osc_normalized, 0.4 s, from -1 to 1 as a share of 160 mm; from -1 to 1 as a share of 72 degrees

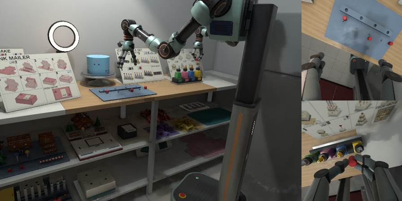R 463 -576 208, 0 -2 -100, -55 -84 2, 11, tips 0 -15 145, 12 14 146, -12 13 146. L 589 195 220, 0 0 -100, 0 -100 0, 126, tips 0 75 145, 12 -74 147, -12 -74 147. Base. Camera -332 1269 466, 53 -78 -32, -81 -58 6

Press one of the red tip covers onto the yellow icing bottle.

[-0.078, -0.124, -0.087, -0.016, 0.006, 0.012, 1.00, 0.000, 0.000, 0.000, 0.000, 0.000, 0.000, 0.000, 0.000, 0.000, 0.000, 0.000, 0.000, 0.000, 0.000, 0.000, -1.00, 0.000, 0.000, 0.000, 0.000, 0.000, 0.000, 0.000, 0.000, 0.000, 0.000, 0.000, 0.000]
